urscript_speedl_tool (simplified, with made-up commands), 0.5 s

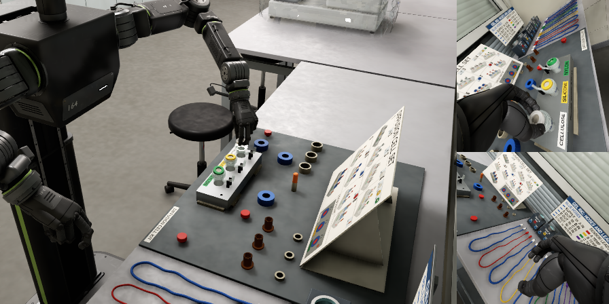R -274 576 598, 0 100 0, 99 0 -16, 42, tips 13 12 105, 20 66 105, 5 67 105, -8 33 55, -18 33 50. L 55 699 1165, 0 100 0, -35 0 94, 23, tips 13 -21 104, 20 -55 106, 6 -57 105, -9 -36 47, -18 -35 43. Base. Camera 1602, 1 54 84, 100 -3 0

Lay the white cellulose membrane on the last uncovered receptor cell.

right: speedl(in_tool([0.000, 0.000, 0.000, 0.00, 0.00, 0.00]), a=5)
right: rq_move(122)
right: set_thumb([0.000, 0.000, 0.000])
right: set_index([0.000, 0.000, 0.000])
right: set_middle([0.000, 0.000, 0.000])
right: set_ring([0.000, 0.000, 0.000])
right: set_little([0.000, 0.000, 0.000])
left: speedl(in_tool([0.001, 0.000, 0.002, 0.00, 0.00, 0.00]), a=5)
left: rq_move(230)
left: set_thumb([-0.002, 0.004, 0.002])
left: set_index([0.000, 0.000, 0.000])
left: set_middle([0.000, -0.003, 0.001])
left: set_ring([0.000, 0.000, 0.000])
left: set_little([0.000, 0.000, 0.000])
set_base([0.000, 0.000, 0.000])
